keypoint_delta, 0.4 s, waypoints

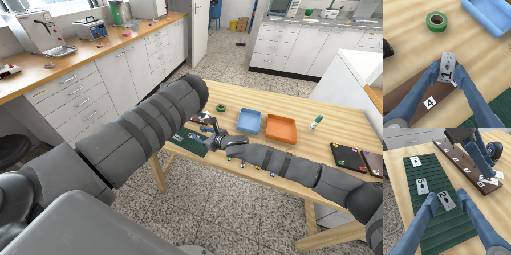R 35 552 505, -50 49 71, 72 -22 66, 38. L 55 570 680, 65 72 26, 38 0 -92, 28. Camera 628, 0 71 70, 100 0 0

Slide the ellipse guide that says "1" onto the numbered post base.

L504512502490506507497506489
